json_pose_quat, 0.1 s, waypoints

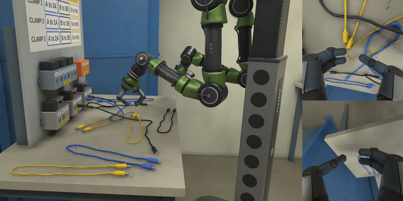R 432 -184 82, 36 13 -92, -34 94 0, 26, tips 0 -22 129, 12 21 131, -12 21 131. L 437 243 58, 9 -18 -98, 72 69 -6, 26, tips 0 22 129, 12 -21 130, -12 -21 130. Base. Camera -321 1254 405, 52 -82 -25, -84 -54 1
{"right": {"position": [0.432, -0.184, 0.082], "rotation": [0.194, -0.169, 0.966, 0.035], "gripper": 0.026, "thumb": [0.000, -0.022, 0.129], "index": [0.012, 0.021, 0.131], "middle": [-0.012, 0.021, 0.131]}, "left": {"position": [0.437, 0.243, 0.058], "rotation": [0.078, 0.390, 0.915, -0.065], "gripper": 0.026, "thumb": [0.000, 0.022, 0.129], "index": [0.012, -0.021, 0.130], "middle": [-0.012, -0.021, 0.130]}, "base": [0.000, 0.000, 0.000]}

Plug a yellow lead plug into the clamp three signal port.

{"right": {"position": [0.432, -0.185, 0.081], "rotation": [0.194, -0.167, 0.966, 0.035]}, "left": {"position": [0.407, 0.242, 0.054], "rotation": [0.088, 0.455, 0.885, -0.045]}}
